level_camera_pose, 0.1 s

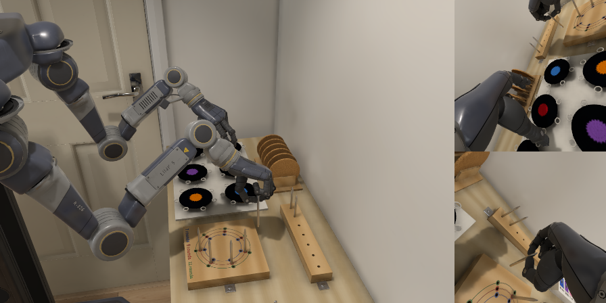R 67 591 748, 15 95 -28, 98 -10 18, 0, tips 17 36 106, 20 53 108, 6 44 67, -10 41 60, -21 40 54. L -48 574 1044, 19 98 1, -79 14 59, 96, tips 15 12 123, 23 -106 124, 6 -106 125, -10 -40 66, -21 -39 60. Base. Camera 704, -1 50 86, 100 3 0
R517648437515595472598490518000t500500500i500500500m500500500r500500500l500500500 L488644511519598501421514559096t500500500i500500500m500500500r500500500l500500500 B500500500

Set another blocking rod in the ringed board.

R508649436516591461598491519000t501502499i500498498l501500500 L488643511
